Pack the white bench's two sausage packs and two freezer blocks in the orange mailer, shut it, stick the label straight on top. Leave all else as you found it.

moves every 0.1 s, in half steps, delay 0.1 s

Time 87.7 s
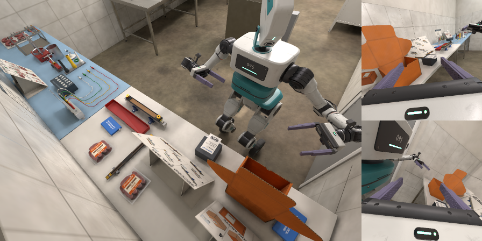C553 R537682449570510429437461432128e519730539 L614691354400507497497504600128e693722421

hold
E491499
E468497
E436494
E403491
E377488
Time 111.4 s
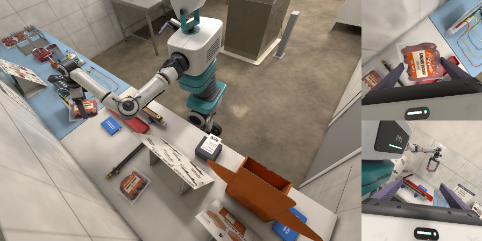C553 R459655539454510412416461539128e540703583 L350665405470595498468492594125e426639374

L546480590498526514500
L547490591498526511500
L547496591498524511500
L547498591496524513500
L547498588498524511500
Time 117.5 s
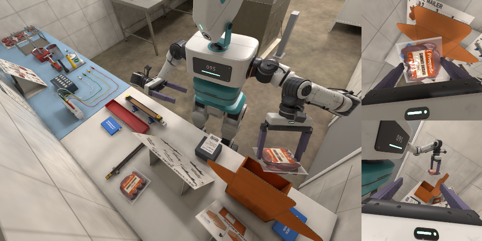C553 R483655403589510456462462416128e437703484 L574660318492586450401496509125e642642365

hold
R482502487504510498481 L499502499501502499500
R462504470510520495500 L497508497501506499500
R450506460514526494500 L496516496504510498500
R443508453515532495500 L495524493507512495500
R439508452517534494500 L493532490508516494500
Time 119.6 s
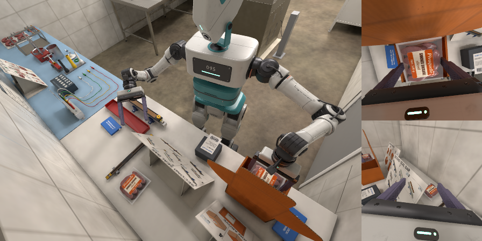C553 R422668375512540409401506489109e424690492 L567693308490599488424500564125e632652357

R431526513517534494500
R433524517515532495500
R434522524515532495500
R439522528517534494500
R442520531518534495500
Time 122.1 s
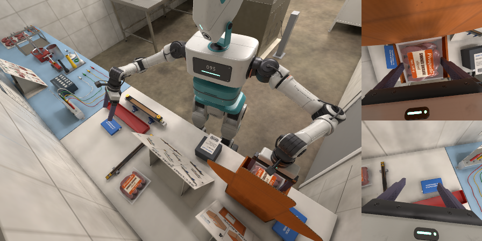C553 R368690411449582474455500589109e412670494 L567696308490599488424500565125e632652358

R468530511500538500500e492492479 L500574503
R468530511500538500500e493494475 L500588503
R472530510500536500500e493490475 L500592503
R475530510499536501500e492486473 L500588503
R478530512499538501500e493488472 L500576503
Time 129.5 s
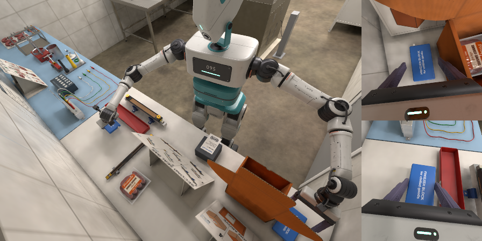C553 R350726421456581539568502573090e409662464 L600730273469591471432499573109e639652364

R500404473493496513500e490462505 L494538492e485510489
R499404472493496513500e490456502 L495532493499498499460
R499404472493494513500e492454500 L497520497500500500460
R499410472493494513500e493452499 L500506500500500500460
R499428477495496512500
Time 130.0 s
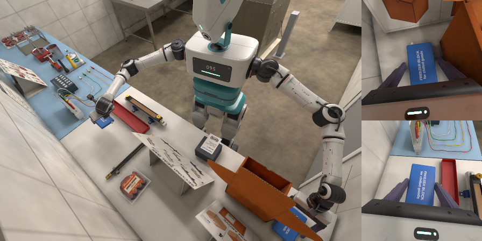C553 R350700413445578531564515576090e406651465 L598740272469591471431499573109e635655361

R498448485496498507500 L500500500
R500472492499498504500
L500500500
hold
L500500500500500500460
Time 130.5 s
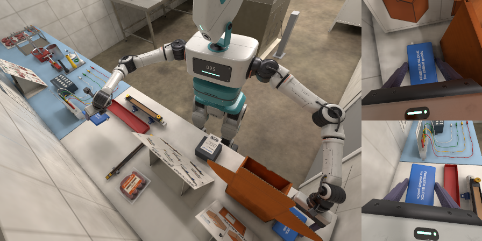C553 R350688410440575527561521577090e406646465 L598740272469591471431500573090e635655361

L500500500500500500490
L500500500500500500490
L500500500500500500490
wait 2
R499468480497496506500e500476492 L507470507
R498436460495492509500e501458482 L515440514499500499500
R502412448493490513500e503460476 L521418522493500499500
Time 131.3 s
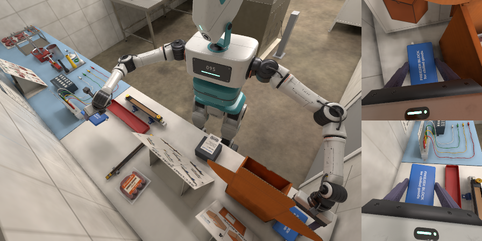C553 R350684407437574525559523578090e406644464 L599736273470591471431500572090e636654362

R506408443493486513500e507458474 L523414532490500499500
R526414439496480513500e508452477 L526410543483500498500
R548426439498474511500e506458484 L526410551477500495500
R575448442500470508500e505464494 L525410558474500495500
R590466450504468504500 L522408559474500495500
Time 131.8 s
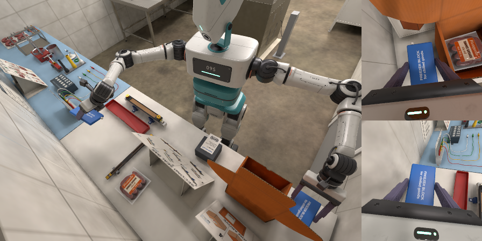C553 R358662391427567510541532586090e407633458 L606712283473586456431515571090e652639377

R602488458507466501500 L507416563477498495500
R606496459508466500500e507478490 L484422564484496496500
R606500462508468500500e509462490 L450444560497496500500
R607500463507468498500e513460482 L421472550510496504500
R609502462508466497500e517460478 L401500537519494506500
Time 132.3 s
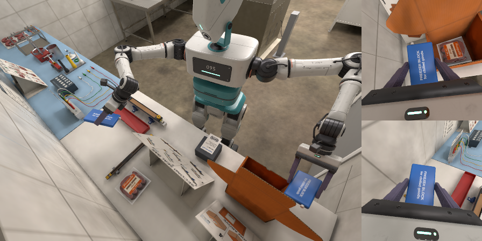C553 R389660378426566489508526596090e410623455 L598693301477581446429524566090e659625396

R607502463510466498500e523456472 L394516527524494509500
R607500463508468500500e526456469 L390524522527494509500
R609498464508468500500e525470464 L395524520527496509500
R610500466510466498500e528470463 L414518516520496508500
R611500469508466497500e534464463 L437512513513498507500
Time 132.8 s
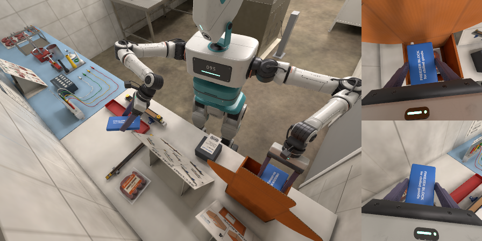C553 R415660369431568474481518596090e415615448 L573698307474589463425505566090e652637378

R611500474508468497500e535470462 L466506507507498504500
R612500481510470498500e535480459
R614502491513470498500e539480460
R615500502514472497500e547464467
R612500514514476497500e548462471
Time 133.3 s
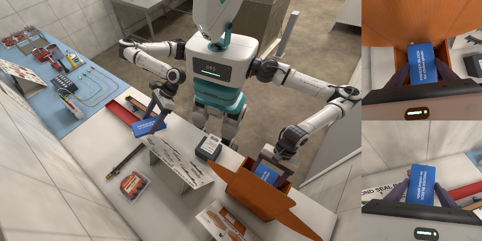C553 R446661364442573462453509588090e425607437 L567700308473590467424500564090e648642372

R606500524514478497500e548470471
R587502523514482497500e545468481
R563500517511488497500e536468490
R533500509e521484495
R511500502501498499500e507496498
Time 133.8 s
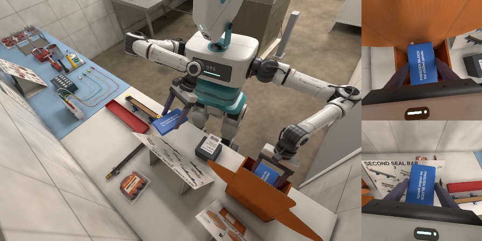C553 R470661369450578462440500580090e437598431 L567699308472590467424500564090e648642372

hold
hold
R501498501
hold
hold
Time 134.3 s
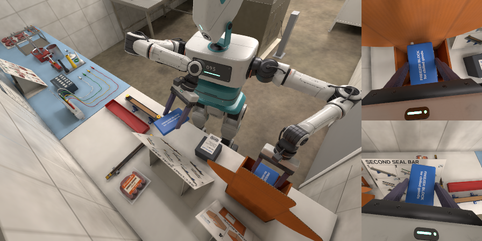C553 R470661369451579462440500580090e438597431 L567699308472590467424500564090e648642372

hold
L499528501
L499560501
L500586500501500499500
L500592500
L500582500
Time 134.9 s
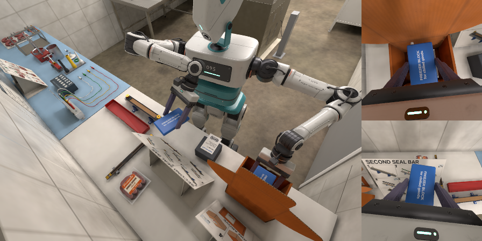C553 R470661369451579462440500580090e438597431 L566711308473591468424500565090e647644371

R499498501 L501564501
L501550501
L499540501500500500519
L499522501
L501508501
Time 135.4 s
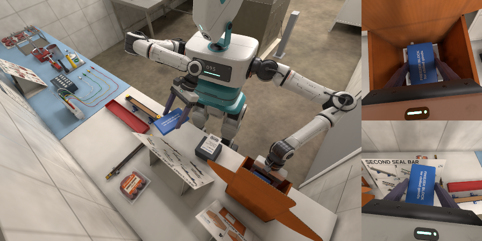C553 R470661369451579462440500580090e438597431 L566729308473591468424500565090e645648370

hold
hold
hold
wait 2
L500466500
L500432500
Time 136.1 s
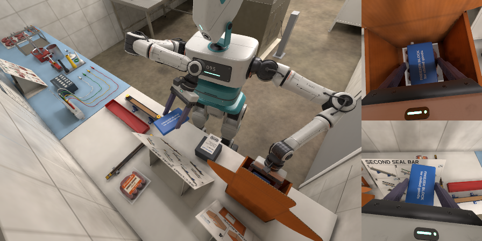C553 R470661369451579462440500580090e438597431 L566730308473591468424500564109e645649370

L500408500
L500398500
L499394501
L493398505
L485422513
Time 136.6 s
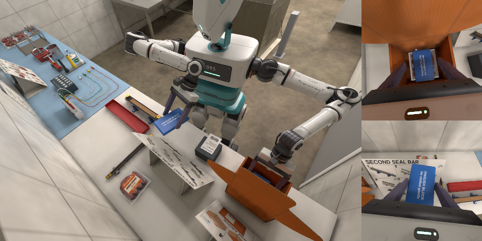C553 R470661369451579462440500580090e438597431 L566705308473591468424500564109e647643371

L477452519
L482478513
hold
L500500500
hold
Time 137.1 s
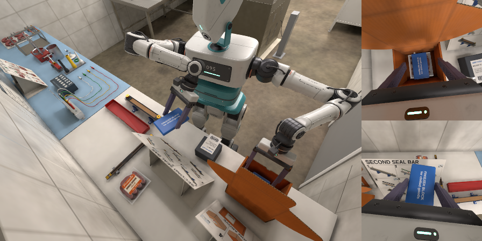C553 R470661369451579462440500580090e438597431 L563693311473591468424500564109e646643369

hold
B500500506
B500500517
B500500530
R504498499 L503500500 B500500542
L503500500 B500500552
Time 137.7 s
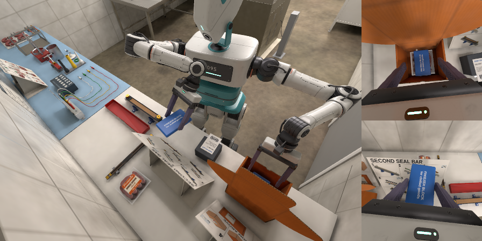C553 R474661366453579460436500577090e440597426 L570693313475591467421500561109e650643374

B500500560
L501500502 B500500567
B500500572
L503500501 B500500576
B500500577
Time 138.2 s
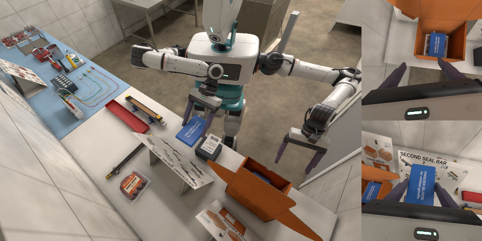C553 R498661353463579450420500560090e451597403 L604693324483591462409500541109e667643403

L501500502 B500500575
B500500572
B500500567
B500500560
B500500551
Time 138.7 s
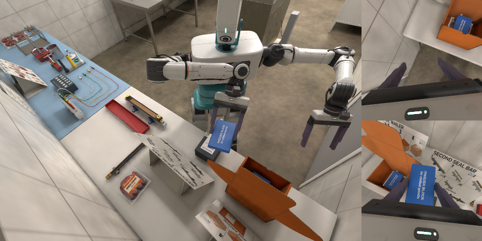C553 R530661346478579442406500535090e470597381 L639693347494591458401500514109e678643441

L498500498 B500500541
B500500530
B500500518
R498500500
L498500498
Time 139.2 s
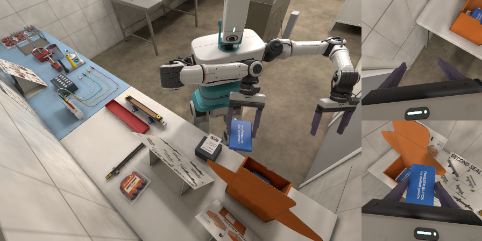C553 R546661346487579439402500522090e482597372 L654693362500591458400500500109e679643460

hold
hold
R500498500
hold
hold
L479500474494504499460
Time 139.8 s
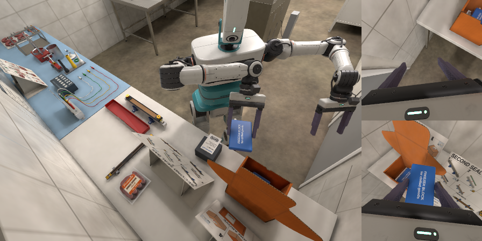C553 R545661346487579440402500522090e481597372 L653693361500591458400500500109e679643459

L457498449488508497460
L441498431483510496460
L434498421479510496460
L428498418480514498462
L428496418484516498500
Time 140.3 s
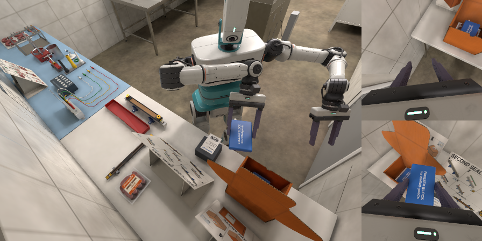C553 R545661346487579440402500522090e481597372 L640693345499584446400503507069e678650447

L428498418486518498500
L426500420488520499500
L426502422492524501500
L426502424496526502500
L424502425499528504500
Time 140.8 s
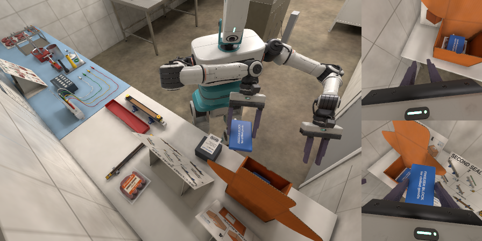C553 R545661346487579439402500522090e481597372 L620693323488579440404505526035e669660426

L422504425500528504500
L423504427500530502500
L425504427500530502500
L425504429500530504500
L427504432500528504500
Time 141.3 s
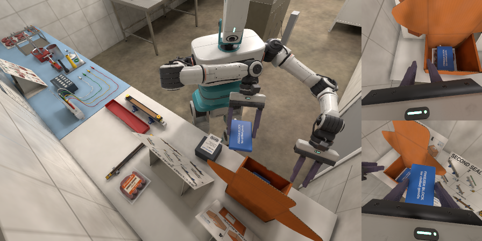C553 R545661346487579439402500522090e481597372 L599694303470579447414502552035e654661405

L443502445500522502500
L461500460500516502500
L479500478
L493500493498502500500
hold
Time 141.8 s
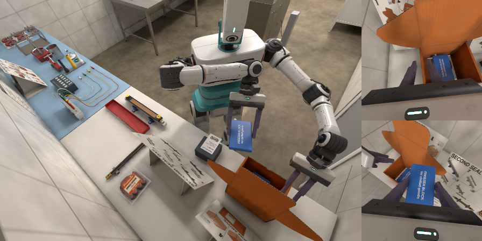C553 R545661345487579440402500522090e481597372 L587695292460579453424500565035e638658392

L502500500
hold
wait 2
L495518495
L493536489
L490544487
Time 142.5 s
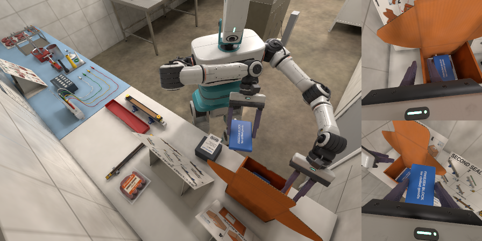C553 R545661346487579439402500522090e481597372 L587696291460579453424500565035e638659392

L490542487
L488542487
L488542487500500500500
L491538489
L493532491
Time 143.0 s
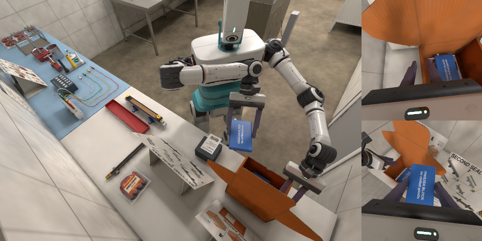C553 R545661346487579440402500522090e481597372 L584708288460579453424500565035e632663391

L495518495500500500500
hold
hold
L500498500500500500473
L500500500
hold
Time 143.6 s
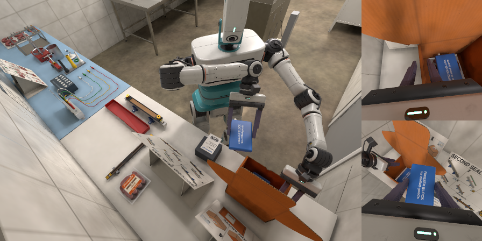C553 R545661346487579440402500522090e481597372 L583712286460579453424500565035e630664390

hold
hold
hold
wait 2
L500500502500498500497
L501500512500492500500
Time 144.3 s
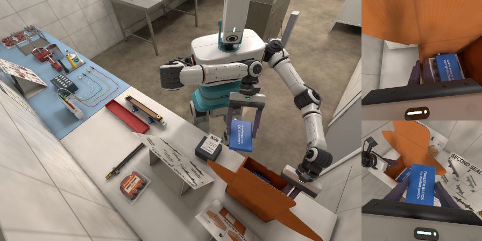C553 R545661346487579440402500522090e481597372 L583712286460579453424500565010e630664390

L503500526500484500500
L505500540500474500500
L504500550500468502500
L503500554500466502500
L504500552502466502500
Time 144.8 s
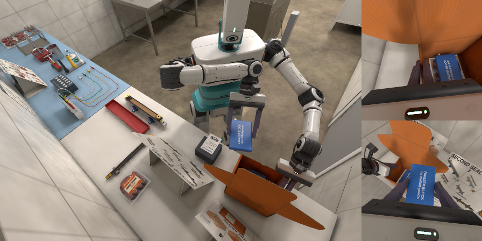C553 R545661346487579440402500521090e481597372 L584712294470579447413500550009e639667396

L504500550502468502500
L506500546500472500500
L502500536500478500500
L501498522502486502526
L501498510502494502500
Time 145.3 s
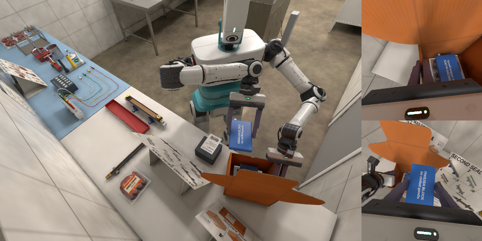C553 R545661346487579440402500522090e481597372 L585712307485578440403500524009e645671402

hold
hold
hold
hold
hold
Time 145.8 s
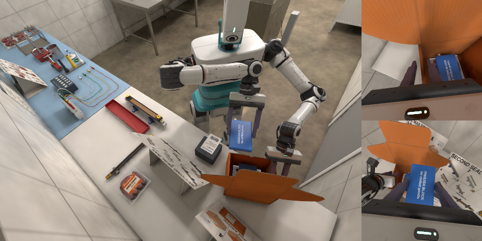C553 R545661346487579440402500522090e481597372 L585712308486579440402500522035e645671403

hold
L501470510
R502504498 L504436518500500498515
R510522485 L515412510502504498500
R520546467502500500500 L526406497504510500500
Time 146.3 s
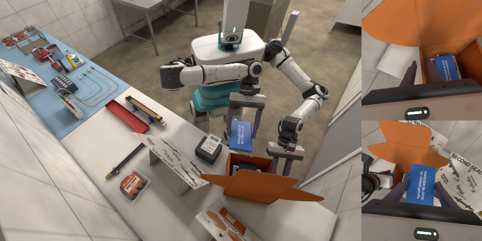C553 R546662345487579439402500522090e481598371 L586703310486579440403500522035e647669402

R526568452504500500500 L536408478504518500500
R531578444 L542412463502524498500
R533582442502500500500 L547414456502528498500
R535584441504500498500 L547416456504528500500
R535582441 L549420454504528500500
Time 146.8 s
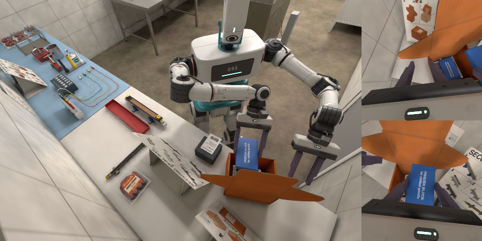C553 R554682331486580442403499522090e489609366 L597678302476581446409501541050e649655399

R531578444502498498500 L548428452502528498500
R525560457502498500500 L544454460502526498500
R518540470 L535482470502520498500
R510520485 L520496483500510498500
R503506496500500498500
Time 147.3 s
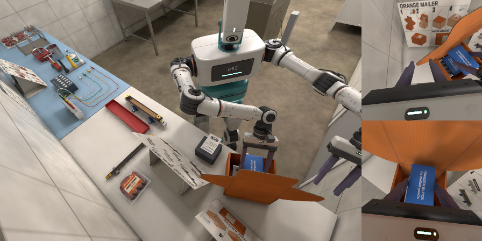C553 R561699319487582444402500522090e497622363 L608666292465582456421499561050e640639391

R500500500 L504498500
hold
L502502498
hold
L500500500
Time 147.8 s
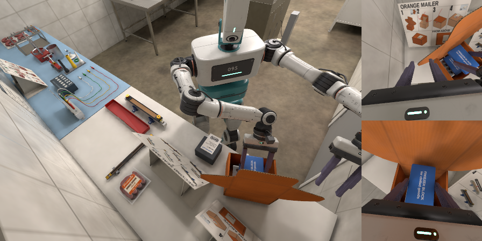C553 R561699319488582444402500522090e497622362 L608666292465582455421500561050e640640391

hold
R500502500
R500524500
R500550500e514520498
R500572498
R502578498
R502570500500500500500
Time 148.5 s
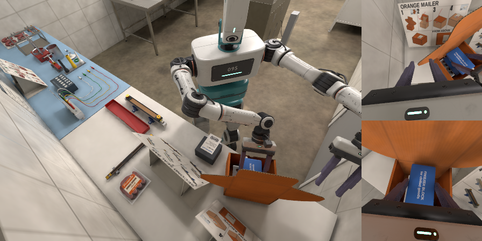C553 R560709318487582444402500522090e499627362 L608665292466582455421500561050e640640391

R500554500
R498542500
R500536502500500500519
R502522502
hold
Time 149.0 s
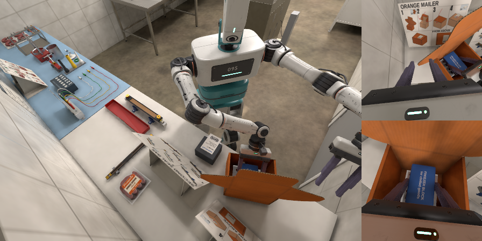C553 R561724318487582444403500522090e502636362 L608665292466582455421500561050e640640391

hold
hold
R498500500
hold
hold
hold
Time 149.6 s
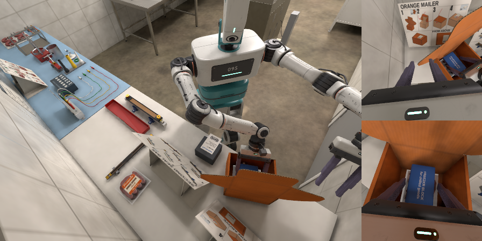C553 R561725318487582444403500522109e502637362 L608665292466582455421500561050e640640391

R500468500
R500434500
R500408500
R496400502500502500519
R480402502e470438506
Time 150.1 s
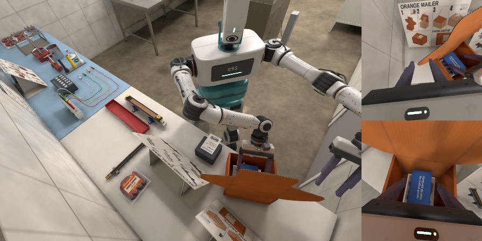C553 R561709318487582444403500522109e499630362 L608665292465582455421500561050e640640391

R457414507500504500500e452440506
R427436515500506500500
R408458519500508498500
R398468521500508498500
R396470521502508500500
